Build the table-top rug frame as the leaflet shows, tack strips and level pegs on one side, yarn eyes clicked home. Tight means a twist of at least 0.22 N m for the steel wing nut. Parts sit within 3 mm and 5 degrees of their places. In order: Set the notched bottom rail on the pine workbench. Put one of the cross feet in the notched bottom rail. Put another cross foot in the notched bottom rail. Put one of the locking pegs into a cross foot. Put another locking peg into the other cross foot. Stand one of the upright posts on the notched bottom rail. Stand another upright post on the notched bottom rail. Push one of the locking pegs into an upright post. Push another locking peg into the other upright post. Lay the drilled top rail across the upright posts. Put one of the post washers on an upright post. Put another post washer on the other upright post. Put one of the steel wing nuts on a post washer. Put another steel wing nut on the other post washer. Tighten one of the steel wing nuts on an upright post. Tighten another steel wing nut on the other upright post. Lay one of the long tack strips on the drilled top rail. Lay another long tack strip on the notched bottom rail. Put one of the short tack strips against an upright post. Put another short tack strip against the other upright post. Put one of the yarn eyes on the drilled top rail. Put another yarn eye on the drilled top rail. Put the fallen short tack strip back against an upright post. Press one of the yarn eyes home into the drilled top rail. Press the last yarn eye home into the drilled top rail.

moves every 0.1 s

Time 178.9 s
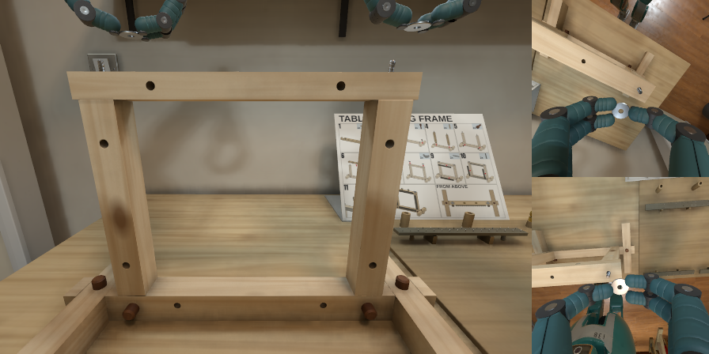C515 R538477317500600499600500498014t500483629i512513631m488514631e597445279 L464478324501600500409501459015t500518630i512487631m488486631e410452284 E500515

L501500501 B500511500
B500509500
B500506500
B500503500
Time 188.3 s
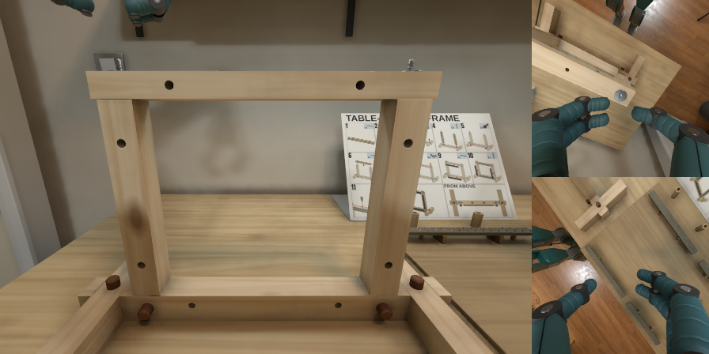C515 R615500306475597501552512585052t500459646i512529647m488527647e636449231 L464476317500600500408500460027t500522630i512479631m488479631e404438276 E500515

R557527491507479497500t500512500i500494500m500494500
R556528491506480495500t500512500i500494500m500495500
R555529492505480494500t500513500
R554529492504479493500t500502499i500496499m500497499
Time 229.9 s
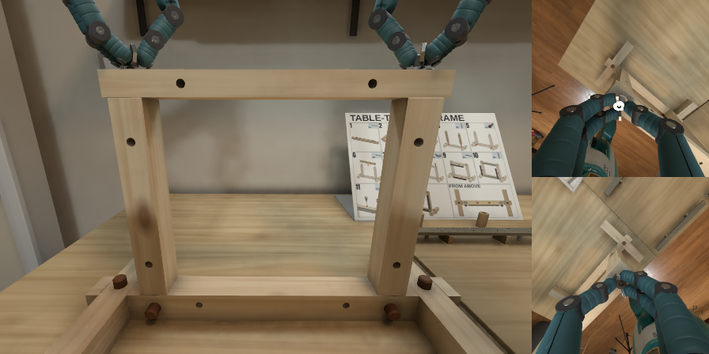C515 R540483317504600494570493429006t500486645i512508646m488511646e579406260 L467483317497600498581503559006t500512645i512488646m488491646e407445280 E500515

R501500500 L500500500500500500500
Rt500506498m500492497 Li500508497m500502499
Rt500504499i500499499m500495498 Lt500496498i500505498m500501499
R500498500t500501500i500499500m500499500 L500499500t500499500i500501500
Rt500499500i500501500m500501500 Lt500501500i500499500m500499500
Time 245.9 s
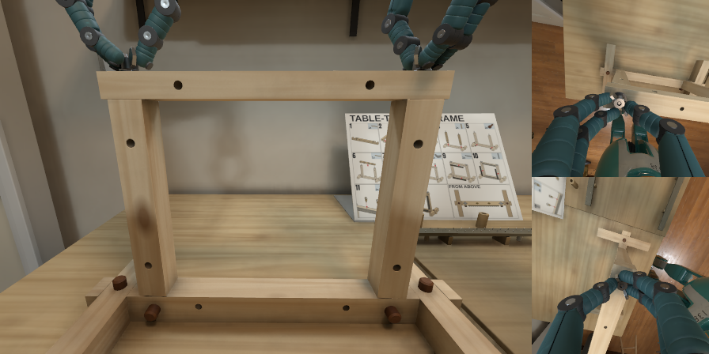C515 R540483316499600499522499402005t500488645i512506646m488514647e601439274 L466483317500600501600500498010t500515646i512482647m488493647e414412263 E500515

R501501499500557500500e501492496 L500502498500556500500t500491497i500508498m500504498e491511506
R501501499500557500500 L500501499500556500500t500483493i500514495m500509495
R501501499500557500500m500486494e500492496 L499500499500556500500t500478489i500518493m500512493
R500501499499557500500t500515493i500492497m500485494 L499499500500556500500t500482490i500518492
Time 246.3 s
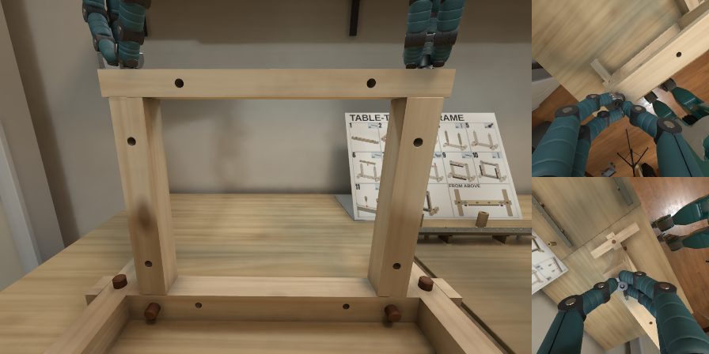C515 R541483316498600499441498419004t500489645i512506645m488513647e601435272 L466483316500600501565500424002t500509644i512483647m488497645e410417266 E500515

R500501499500557500500t500517492i500490496m500483493e499490495 L499499501500556500500t500482491i500519492m500512494e495509505
R500501499500557500500t500518491m500482493 L499499501499556500500t500483491
R500501498500557500500t500520490i500489495m500481492 L500499500500556500500
R499501499500557500500e498490496 L500500501500556500500e497511505
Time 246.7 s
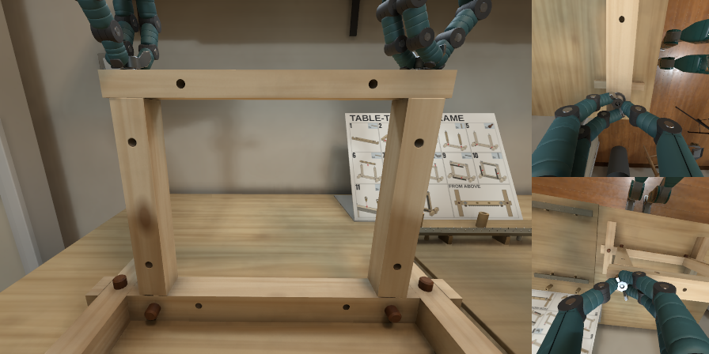C515 R541483315498600500402498481003t500489645i512505645m488513647e601432270 L465483316500600500498500400002t500509644i512484647m488497645e407422268 E500515

R499501499500557500500 L500499502499556500500
R499501499500557500500e496490496 L500499501499556500500e498508505
R499501500500557500500 L501500501500556500500
R499501499499557500500e496490496 L501499501500556500500
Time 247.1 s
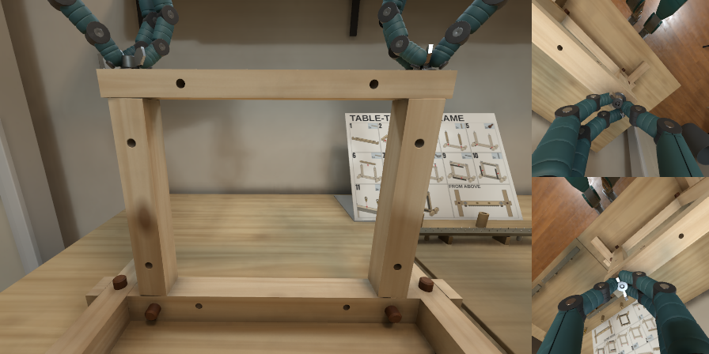C515 R540483315499600500428499570003t500489645i512505645m488513647e600427268 L465484317500600500418500443002t500509644i512484647m488497645e406427271 E500515

R499501500499557500500 L500499502499556500500e499507504
R499501500500556500500 L500500502499556500500
R500501501500557500500 L502499501500556500500
R500501501500557500500e494490496 L502499501500555500500e499508504
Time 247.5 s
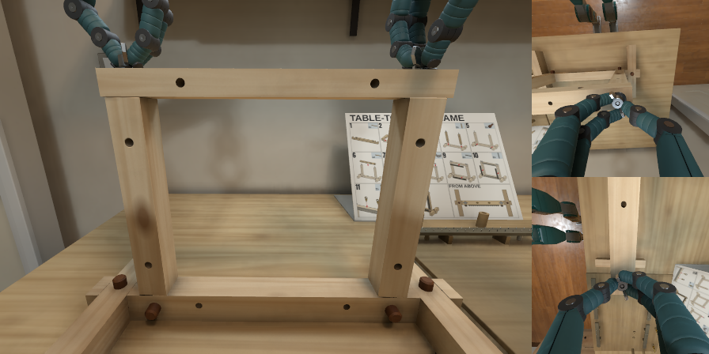C515 R539483315499600500505500600003t500489645i512505645m488513646e598423267 L466483318500600500403500523002t500509644i512484647m488497645e405431273 E500515

R500501501500557500500 L501500501500556500500
R500500500499557500500e492489496 L501500500500556501500
R500500501499557500500 L501499500500556501500e500507504
R501500501500557500500 L501499500500556500500
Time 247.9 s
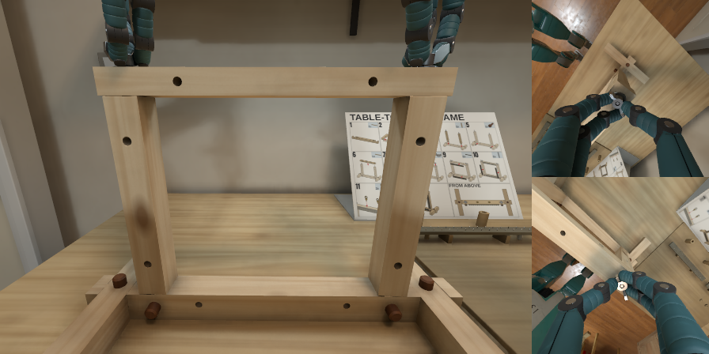C515 R539483315499600499578501562003t500489645i512505645m488513646e594418265 L466483318500600500452500588002t500509644i512484647m488497645e405434275 E500515

R501500501500557500500 L500499500500556500500e500507503
R501500501499557500500 L500500500499556500500
R502499502500557500500t500521489i500490496 L500499500500556500500e500506503
R502499502500554500500e490488494 L499500500500553500500
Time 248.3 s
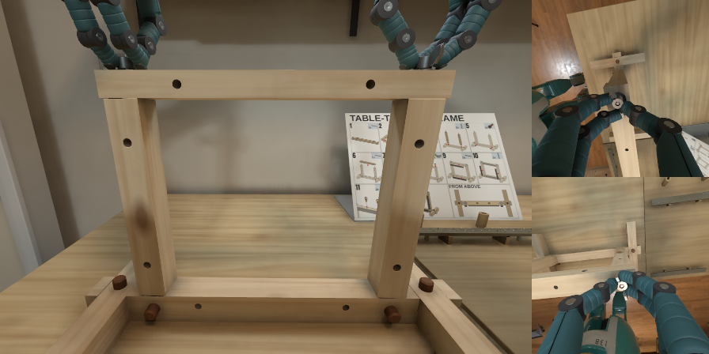C515 R539484316499600499598501483003t500489645i512505646m488512646e591414263 L467484318500600500532500595002t500509644i512484647m488497645e405438276 E500515

R502499501500543500500 L499499499500542500500
R501499500500530499500 L498499499500530500500
R501499500500524500500 L498499500500524500500
R501499500500523500500e486486492 L499499500500523500500
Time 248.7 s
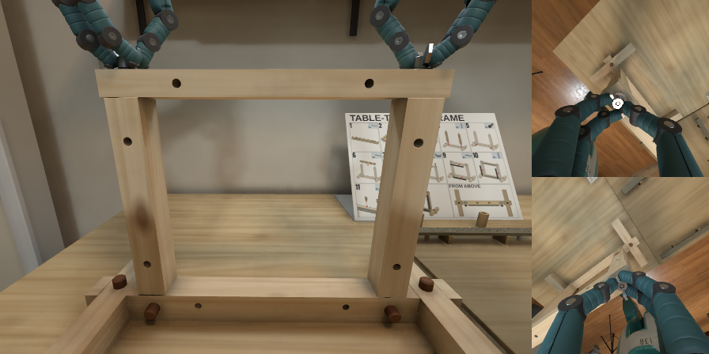C516 R539484316499600499580501440003t500489645i512505646m488513647e588411261 L467483317501600500571500570002t500509644i512484647m488498645e405440277 E500515

R501499500499521500500e473476486 L499499499500520500500
R501498500500512500500e479482489 L498499499500512500500
hold
hold
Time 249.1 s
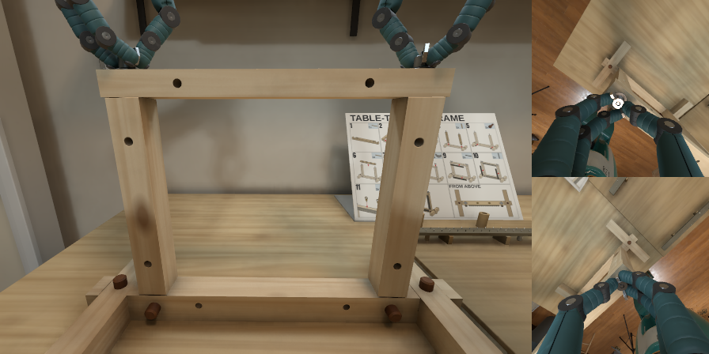C515 R540483316499600499570500429003t500489645i512505646m488513647e581404257 L467483317501600500581499559002t500510644i512484646m488498644e405441277 E500515

hold
R500498500t500516492i500493497m500485494 L499498500t500487494i500514495m500508496
R500497499t500506498i500498499m500495498 Lt500495498i500505498m500503498
Rt500499500i500501500m500501500 L499497500t500501500i500499500m500499500
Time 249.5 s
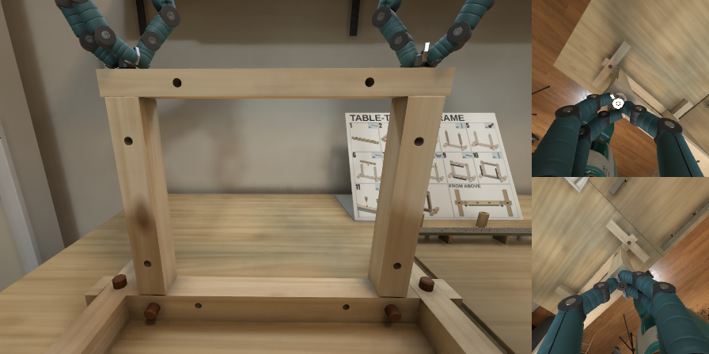C516 R540483316499600499570500429005t500488646i512506646m488513647e581404257 L467483317500600500581500559003t500511645i512484647m488497645e405441277 E500515

R501496500500500500500t500498500i500502500m500502500 L500496500t500502500i500498500m500498500
R500491500t500497500i500503500m500503500 L500492500t500502499i500497500m500497500
R499488499500496500500t500497500i500505500m500504500 L500488500500497500500t500503499i500496500m500496500
R498490499500476500500t500489500i500515501m500511500e520515509 L499488500500486500500t500511500i500490500m500483501e502490497
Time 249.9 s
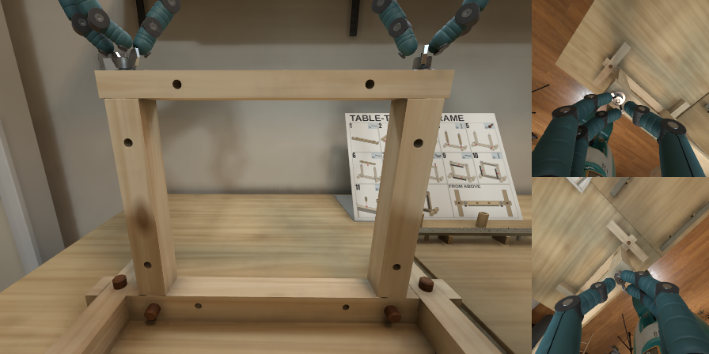C515 R540479316499600499575500433013t500484646i512510646m488517647e581404256 L466479317501600500578500562011t500515644i512480647m488493645e405440277 E500515

R498492500500455499500t500491500m500508500e528525515 L499491501500473500500m500483502
R501496501500446500500i500511500e521521512 L500495502500467500500t500508501i500495500
R499499500500444500500e512513507 L500498501500466500500i500501500m500493501
R498500498500444500500 L499499499500467500500i500503499
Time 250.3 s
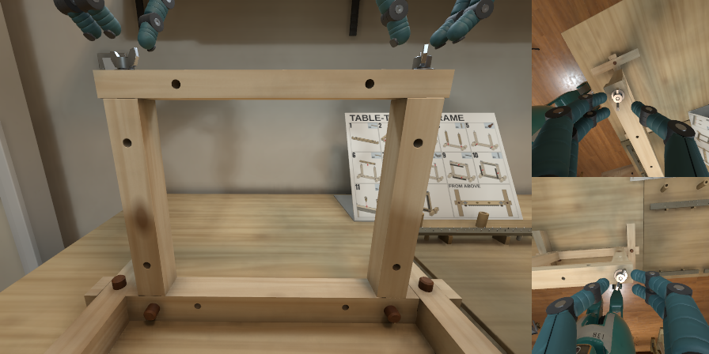C516 R539478316500600499600500508030t500476646i512523646m488524647e590412261 L466477318500600500540500592031t500524645i512474647m488478647e406436276 E500515

R499501498500444500500 L499500499500467500500i500503500
R500502498500443500500e509511505 L500501500500466500500
R501501499500443500500 L500500500500466500500
R500500499500444500500 L500499499500467500500
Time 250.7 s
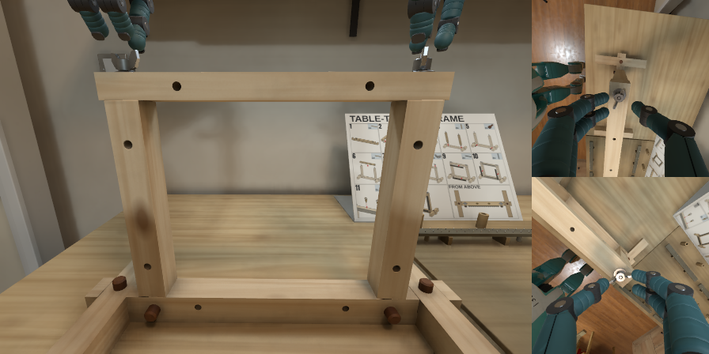C515 R539478315500600500560500580031t500476646i512523646m488524647e594418264 L466478318501600500490500600031t500524646i512476647m488477647e406435275 E500515

R500501499500444500500e506509504 L499501499500467501500e501494498
R501500499500443500500 L499500500500466501500
R501500499500443500500 L500499499500466500500
R501499500500444500500e505509504 L500498499500467500500
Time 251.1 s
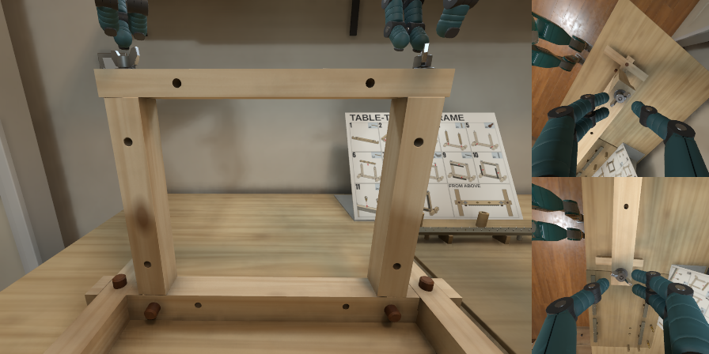C515 R540478315499600500490499599031t500476646i512523646m488524647e597422266 L466477317500600500449500586031t500524646i512477647m488477647e406432274 E500515

R501500500500443500500 L499500499500467500500
R501500500500443500500 L499501500500466500500e500492495
R501500500500443499500 L500501500500466500500
R501500501500444500500e502506503 L501499499500466500500
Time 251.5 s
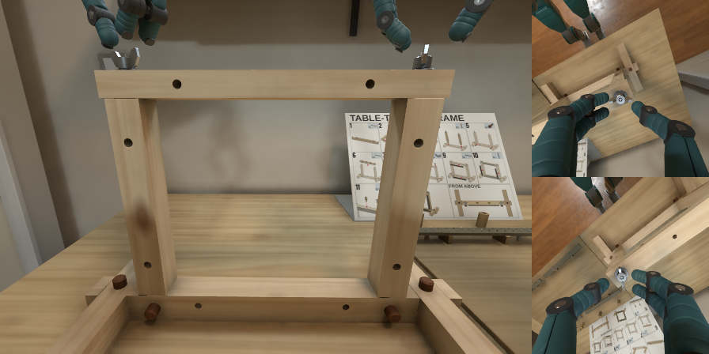C515 R540478315499600501418499558031t500476646i512523646m488524647e599426268 L466478317500600500413500550031t500524646i512477647m488477647e406429272 E500515

R501500501499444500500e500503502 L500500499500466500500
R501500501500443500500 L499500499500466500500
R500500501500443500500e501508505 L500500499500467500500
R500501501500443499500 L500500500500467500500
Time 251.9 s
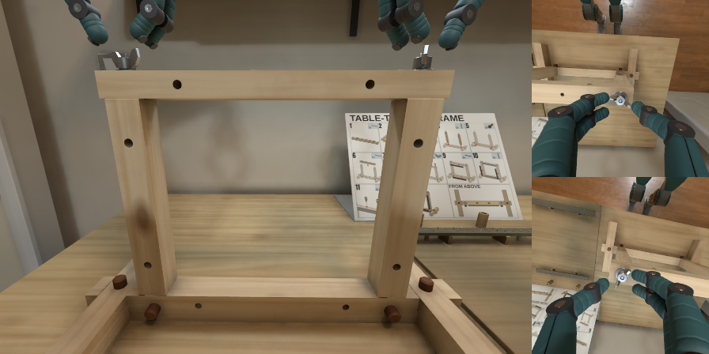C515 R540478316498600499406498467031t500476646i512523646m488524647e600429269 L466478317500600499400500495031t500524646i512477647m488477647e406427271 E500515

R499500502500443500500e500508505 L500499500501466500500e501493496
R499499501500443500500 L500498499501466500500
R499499501500443500500 L501500498500466500500
R500501501500443500500e500508505 L501502499499466500500
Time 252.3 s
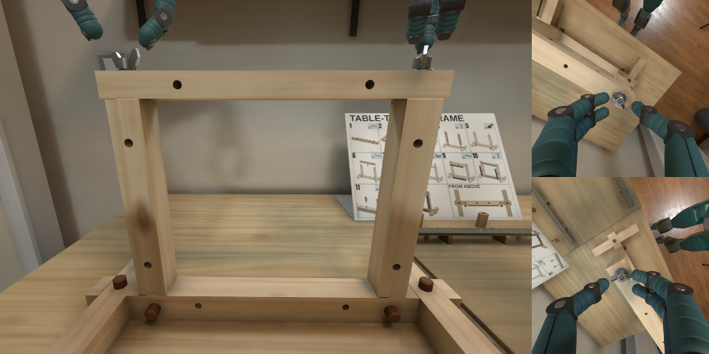C515 R540478316499600499454499411031t500476646i512523646m488524647e600433272 L466477316500600500412500452031t500524646i512477647m488477647e407425270 E500515

R499500502500444500500 L501500500500467500500e503492496
R499499501500443500500 L500500500500467500500
R499498500500443500500 L501499499500467500500
R499503500500443500500e500508504 L501504500500466500500
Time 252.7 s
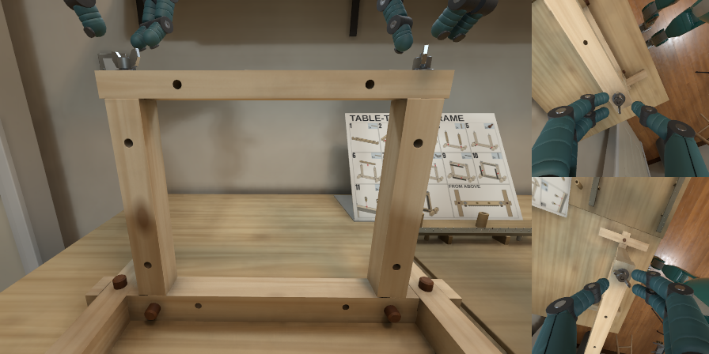C515 R540478316499600499546499411031t500476646i512523646m488524647e599436274 L466478316500600500451500413031t500524646i512477647m488477647e408422269 E500515

R499506500500447500500 L501506500500468500500
R499510500501467500500 L500510500500480500500
R500513500500488500500 L500513500
R500510500500498500500 L500510500
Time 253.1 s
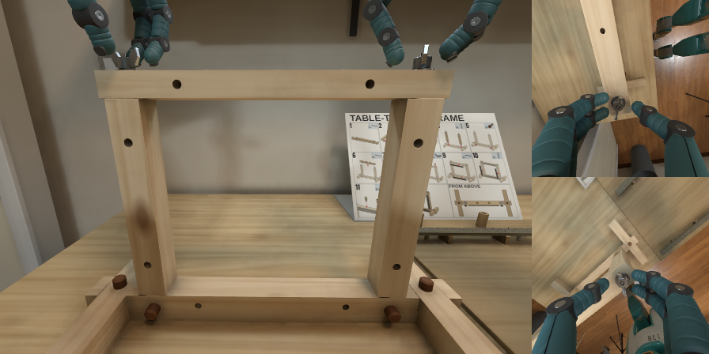C515 R540482316499600499577500436031t500476646i512523646m488524647e600440275 L466482316500600500474500403031t500524646i512477647m488477647e408422269 E500515

R500506500 L500506500
R500503500
hold
hold
Rt500505499i500496500m500495499 L499500501t500496500i500505500m500504500
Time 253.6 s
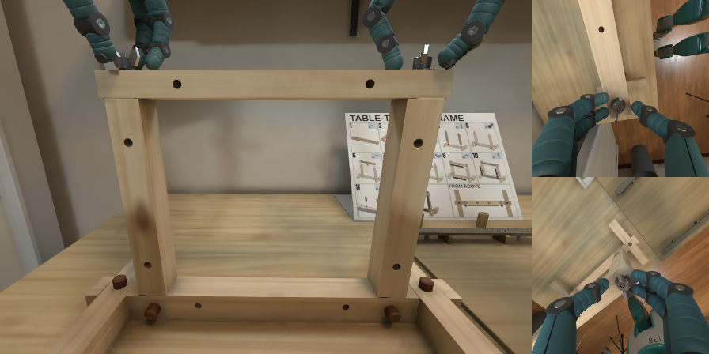C515 R540483316499600499577500436031t500476646i512523646m488524647e600440275 L466483316500600500474500404030t500524646i512477647m488477647e408423269 E500515

R501500499t500506499m500494499 L499499501501499500500t500495500m500505500
Rt500505500i500496500m500494500 L499499501t500495500i500506500m500505500
Rt500504500i500496500m500495500 L500500500500500500500t500495500i500506500m500505500
Rt500504500i500496500m500495500 L500500500t500495500i500506500m500505500
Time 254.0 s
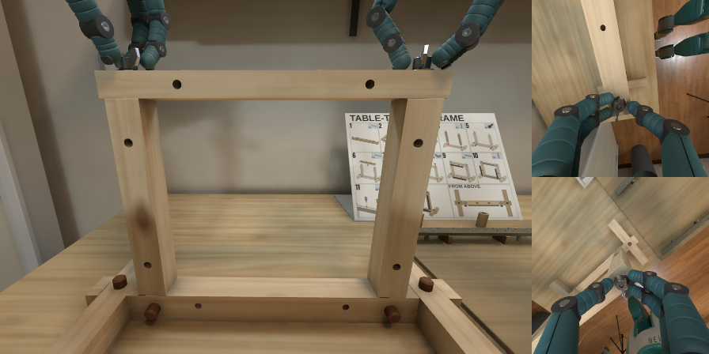C515 R540483316499600499577500436018t500482645i512518646m488517647e601440275 L466483317500600500474500403017t500518646i512484647m488483647e407423269 E500515

Rt500505500i500496500m500495500 Lt500495500i500506500m500505500e502497499
Rt500504500i500496500m500495500 Lt500495500i500506500m500505500
R500499500500503500500t500504500i500496500m500495500 L500500500500502500500t500495500i500506500m500505500
R500500500500523500500t500505500i500496500m500499500 L500501500500514500500t500495500i500506500m500501500
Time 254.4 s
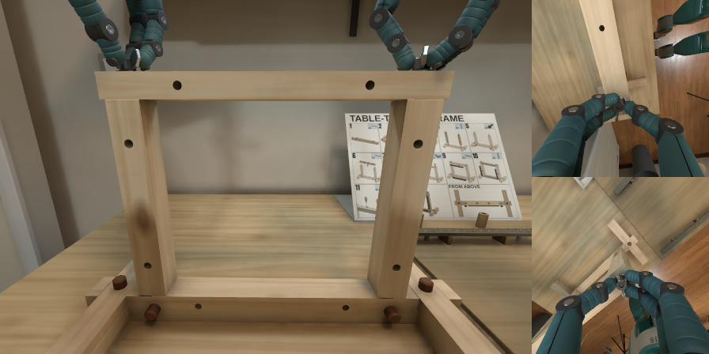C515 R540483316499600499576500435011t500486645i512514646m488513647e601440275 L466483317501600500473500404008t500513646i512490647m488487647e408422268 E500515

R500500500500545500500t500499500i500496500e500493497 L499501500500527500500t500500499i500506500
R501501500500555500500i500496500 L499501500500533500500t500494498i500504498m500505498
R501501500500556500500i500495500e501492496 L499501500500534500500t500486494i500510495m500512496
R501501499500557500500i500495500m500498499 L500501501500534500500t500479489i500515492m500516493e499505503
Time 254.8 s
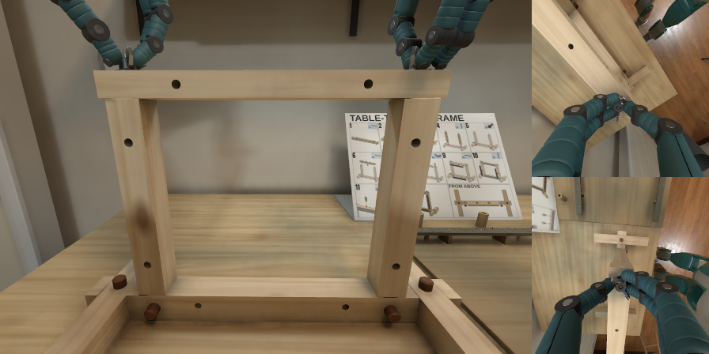C515 R540483316499600499501499400011t500484646i512509647m488515647e601437273 L466483317501600500429501429004t500512646i512492647m488488647e406425270 E500515

R501501499500557500500t500501500i500495500 L499501501500534500500t500479489i500516492m500517493
R501500499500557500500t500505498i500498499m500495498 L500500500500534500500t500479489m500517492
R500501499500557500500t500513495i500494497m500489496e500492496 L500500500500533501500m500518492
R500500499500557500500t500520490i500489493m500483493 L500500501500534501500e499504502
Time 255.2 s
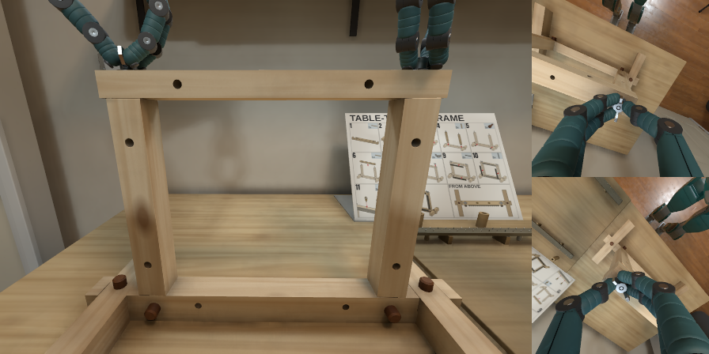C515 R540484316499600499425499434004t500488645i512503645m488514647e601434272 L465483317500600500404500473003t500511645i512492646m488488647e405428271 E500515

R500500499500557500500t500520490i500488493m500482492 L500500500499534500500t500480490
R500499499500557500500i500491496m500481492 L500500501499534500500
R500499499500557500500m500480492e499490495 L500501501500534500500e500504502
R500499499500557500500 L500500501500534500500
